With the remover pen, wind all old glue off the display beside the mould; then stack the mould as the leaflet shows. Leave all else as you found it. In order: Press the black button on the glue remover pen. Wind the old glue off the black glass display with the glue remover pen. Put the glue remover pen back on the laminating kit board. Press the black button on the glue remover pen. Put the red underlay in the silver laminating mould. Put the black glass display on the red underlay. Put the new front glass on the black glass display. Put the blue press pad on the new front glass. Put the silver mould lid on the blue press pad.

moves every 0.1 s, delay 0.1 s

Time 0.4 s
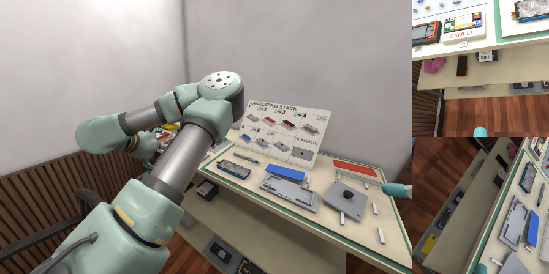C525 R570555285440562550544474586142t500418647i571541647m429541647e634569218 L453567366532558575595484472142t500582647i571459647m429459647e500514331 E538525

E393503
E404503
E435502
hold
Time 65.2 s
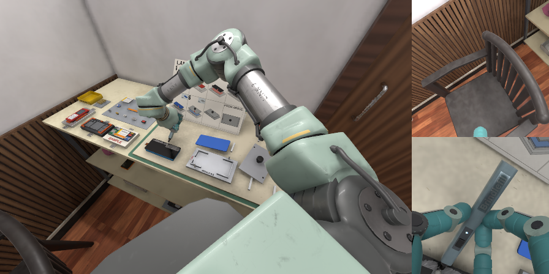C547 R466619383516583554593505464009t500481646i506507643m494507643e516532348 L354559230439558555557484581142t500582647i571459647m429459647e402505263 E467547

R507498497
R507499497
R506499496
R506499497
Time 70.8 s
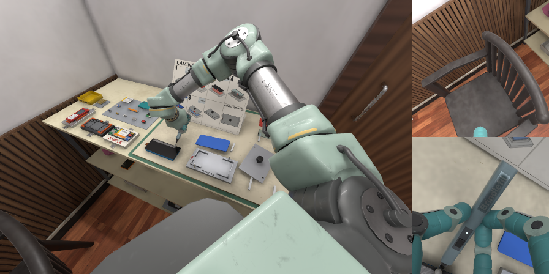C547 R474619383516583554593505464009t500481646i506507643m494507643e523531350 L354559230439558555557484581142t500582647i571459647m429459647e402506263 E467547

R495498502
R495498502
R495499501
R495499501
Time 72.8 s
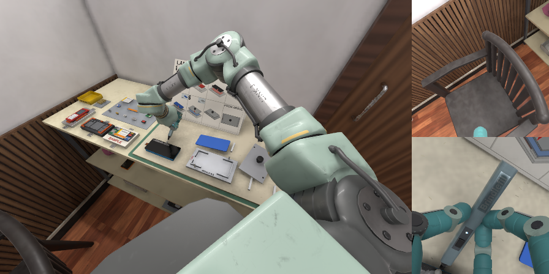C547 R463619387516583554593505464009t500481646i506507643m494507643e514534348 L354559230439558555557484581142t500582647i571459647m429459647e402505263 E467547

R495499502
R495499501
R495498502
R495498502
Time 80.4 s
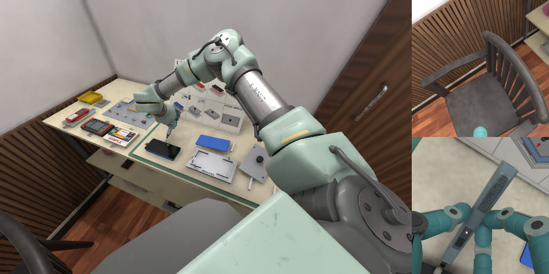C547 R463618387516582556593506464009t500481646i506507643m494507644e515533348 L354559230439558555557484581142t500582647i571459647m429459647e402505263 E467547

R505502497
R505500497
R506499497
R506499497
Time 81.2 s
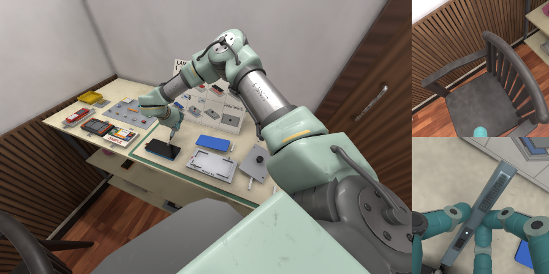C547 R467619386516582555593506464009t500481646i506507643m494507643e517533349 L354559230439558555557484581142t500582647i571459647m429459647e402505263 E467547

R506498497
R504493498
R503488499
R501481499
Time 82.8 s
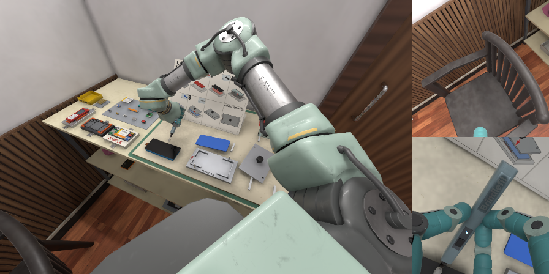C547 R468612385516582555593506464009t500481646i506507643m494507644e519527348 L354559230439558555557484581142t500582647i571459647m429459647e402505263 E467547

hold
hold
hold
hold
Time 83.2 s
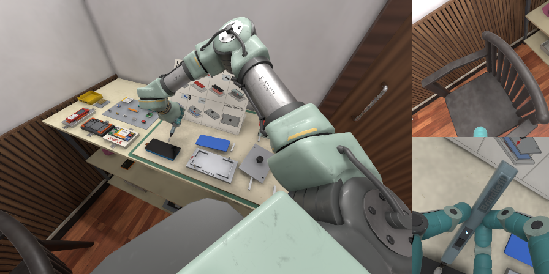C547 R468612385516582555593506464009t500481646i506507643m494507644e519527348 L354559230439558555557484581142t500582647i571459647m429459647e402505263 E467547

hold
hold
hold
hold
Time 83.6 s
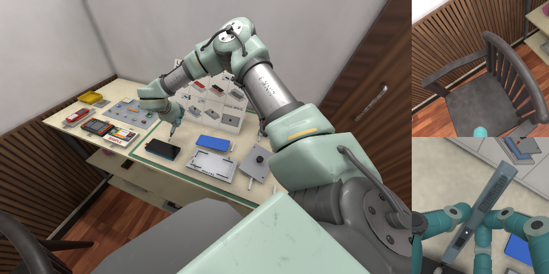C547 R468612385516582555593506464009t500481646i506507643m494507644e519527348 L354559230439558555557484581142t500582647i571459647m429459647e402505263 E467547

hold
hold
hold
hold
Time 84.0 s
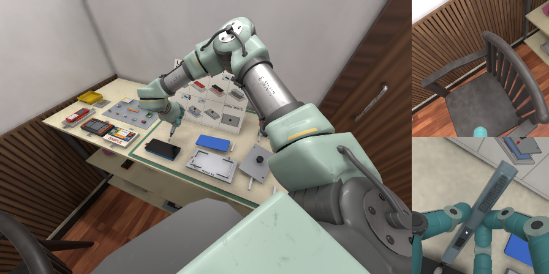C547 R468612385516582555593506464009t500481646i506507643m494507644e519527348 L354559230439558555557484581142t500582647i571459647m429459647e402505263 E467547

hold
hold
hold
hold
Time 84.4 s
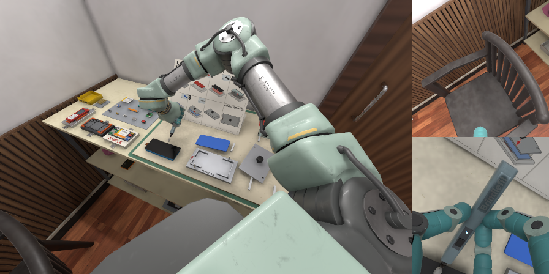C547 R468612385516582555593506464009t500481646i506507643m494507644e519527348 L354559230439558555557484581142t500582647i571459647m429459647e402505263 E467547

hold
hold
hold
hold
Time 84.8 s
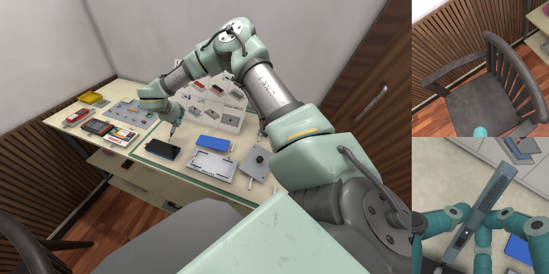C547 R468612385516582555593506464009t500481646i506507643m494507644e519527348 L354559230439558555557484581142t500582647i571459647m429459647e402505263 E467547

hold
hold
hold
hold
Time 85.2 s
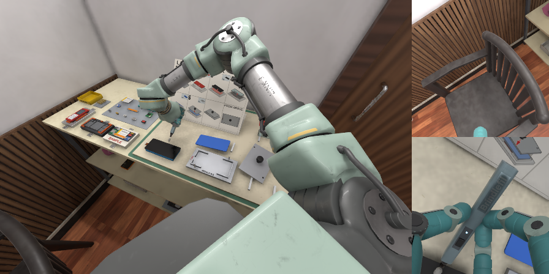C547 R468612385516582555593506464009t500481646i506507643m494507644e519527348 L354559230439558555557484581142t500582647i571459647m429459647e402505263 E467547

hold
hold
hold
hold
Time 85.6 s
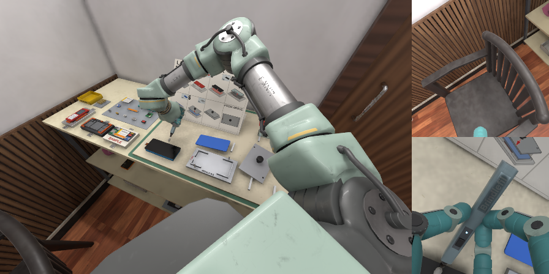C547 R468612385516582555593506464009t500481646i506507643m494507644e519527348 L354559230439558555557484581142t500582647i571459647m429459647e402505263 E467547

hold
hold
hold
hold
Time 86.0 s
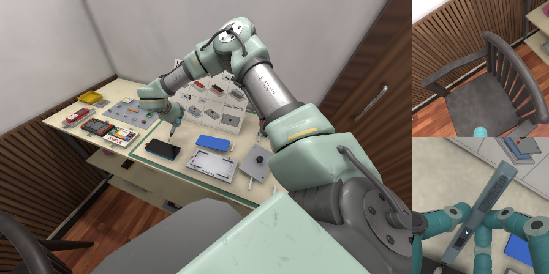C547 R468612385516582555593506464009t500481646i506507643m494507644e519527348 L354559230439558555557484581142t500582647i571459647m429459647e402505263 E467547

hold
hold
hold
hold
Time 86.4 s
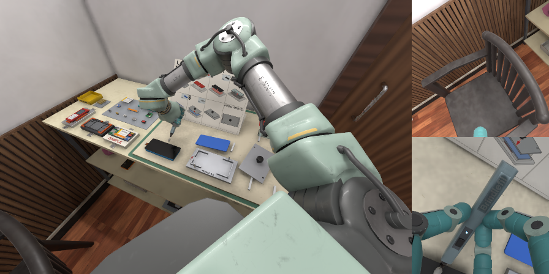C547 R468612385516582555593506464009t500481646i506507643m494507644e519527348 L354559230439558555557484581142t500582647i571459647m429459647e402505263 E467547

hold
hold
hold
hold
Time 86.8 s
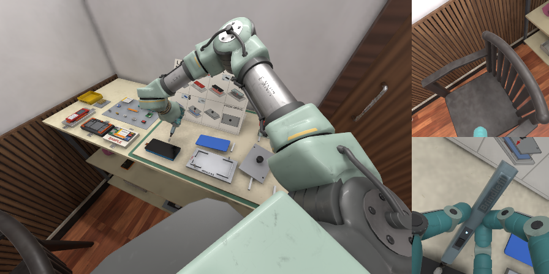C547 R468612385516582555593506464009t500481646i506507643m494507644e519527348 L354559230439558555557484581142t500582647i571459647m429459647e402505263 E467547

hold
R500501501495493497500
R499504503490486494500
R497507505486478491500e507513505
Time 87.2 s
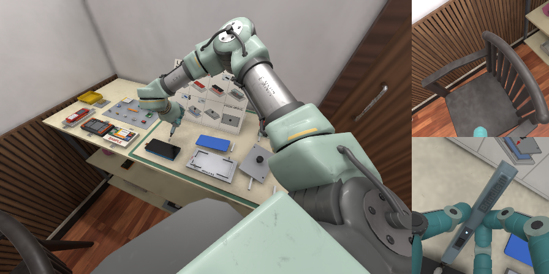C547 R468612385515583554594504467009t500481646i506507643m494507644e520528349 L354559230439558555557484581142t500582647i571459647m429459647e402505263 E467547

R497508505483474490500
R496509505482471490500
R496509506482470491500
R496511506483469492500
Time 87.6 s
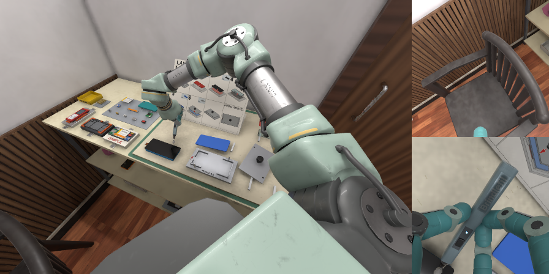C547 R466616387512590541599489497009t500481646i506507643m494507644e522532350 L354559230439558555557484581142t500582647i571459647m429459647e401505263 E467547

R496511506483468493500
R496511506484467495500
R496512506484467496500
R497512506485467497500
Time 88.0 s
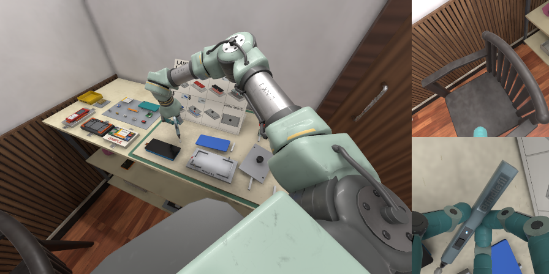C547 R464620389507596526592484535009t500481646i506507643m494507644e522536351 L354559230439558555557484581142t500582647i571459647m429459647e402505263 E467547

R496513505485467498500
R496514505485466500500
R496515505485466501500
R497515506486466503500
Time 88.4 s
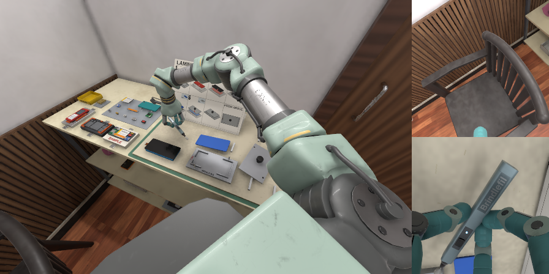C547 R462625390502599510573491568009t500481646i506507643m494507644e519544351 L354559230439558555557484581142t500582647i571459647m429459647e402505263 E467547

R497516506487467504500
R497518504490473504500
R498521502493480503500
R499519500
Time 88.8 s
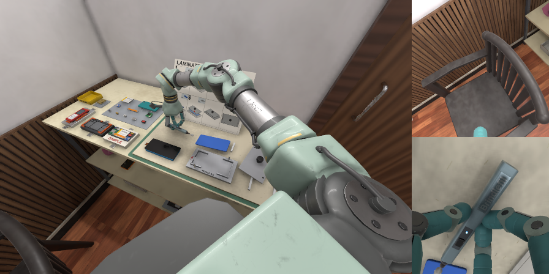C547 R461631392497600496545505589009t500481646i506507643m494507644e513553349 L354559230439558555557484581142t500582647i571459647m429459647e402505262 E467547

R501515499498495500500t500512494i493492495m508492494
R501509498t500508496i498495498m502495497
R502503498t500499499i509501502m492501501
Rt500493500i516506503m484506503
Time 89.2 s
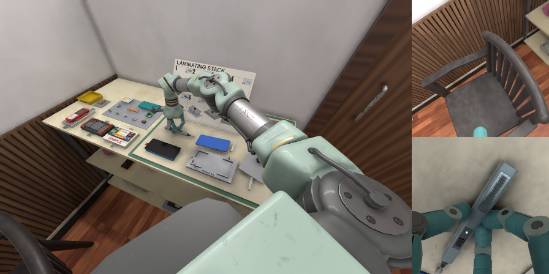C547 R461637393497600493539508592010t500481646i507507643m493507643e510558348 L354559230439558555557484581142t500582647i571459647m429459647e402505262 E467547

Rt500493500i517506503m483506503
Rt500494500i512505502m487505502
Rt500498501i508504502m492504502
Ri506503501m494503501
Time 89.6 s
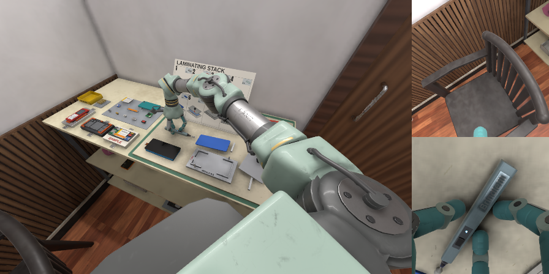C547 R461636393497600493539508592036t500473646i522512646m478513646e510558348 L354559230439558555557484581142t500582647i571459647m429459647e402505263 E467547

Rt500501500i505503501m496502501
hold
hold
Ri503502502
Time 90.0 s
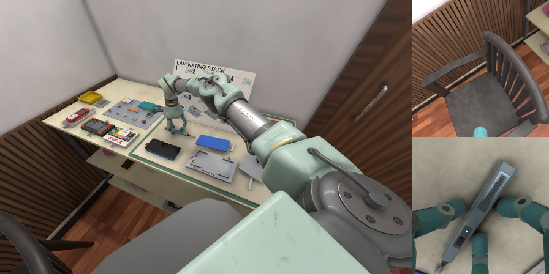C547 R461636393497600493539508592039t500474647i524514646m476513646e510558348 L354559230439558555557484581142t500582647i571459647m429459647e402505263 E467547

hold
Rm498501502
Ri502502501
Rm500501501
